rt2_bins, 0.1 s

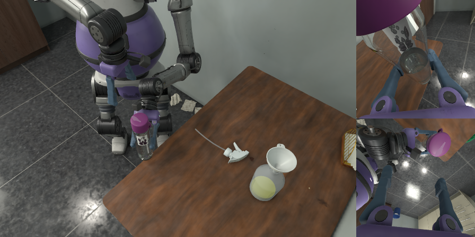R 517 75 349, -1 0 -100, 91 -42 0, 100. L 594 120 149, 88 -16 -44, -18 -98 0, 50. Camera 1074 215 908, -61 3 -79, 5 100 0

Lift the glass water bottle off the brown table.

0 135 132 122 128 128 124 0 122 122 128 128 128 135 151
